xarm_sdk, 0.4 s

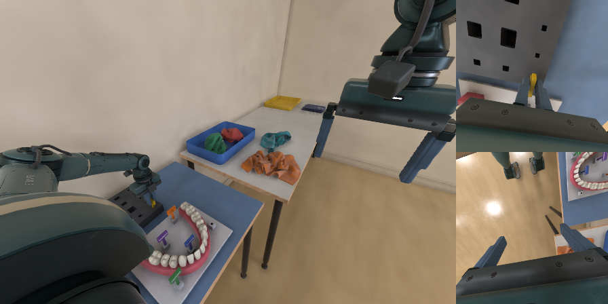R 417 6 493, 0 0 -100, 0 100 0, 110. L 331 630 80, -1 0 -100, 100 4 -1, 14. Base. Camera 103 52 650, 70 49 -52, 58 -82 0
right.set_servo_cartesian([416.7, 5.8, 493.3, 180.0, 0.0, 180.0])
right.set_gripper_position(850)
left.set_servo_cartesian([331.3, 630.0, 79.9, -179.5, 0.2, 92.5])
left.set_gripper_position(106)
base.move(0.0, 0.0, 0.0)

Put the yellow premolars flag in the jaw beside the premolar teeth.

left.set_servo_cartesian([331.2, 629.9, 85.3, -179.5, 0.2, 92.5])
left.set_gripper_position(48)
